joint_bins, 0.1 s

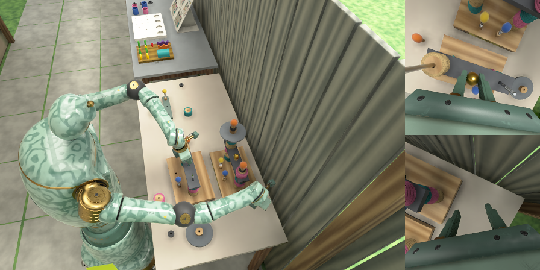R joints 76 30 -37 35 83 -92 -4, 689 -409 147, 31 14 -94, 41 -91 0, 56. L joints 108 -4 -107 82 112 -85 106, 495 -87 198, 26 -3 -97, -11 -99 0, 25. Torso joints 306. Base. Camera 220 -763 1309, 29 55 -79, 89 -46 0

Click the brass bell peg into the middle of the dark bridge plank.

128 128 128 128 128 128 128 131 126 128 127 128 126 130 128 33 128 128 128 128
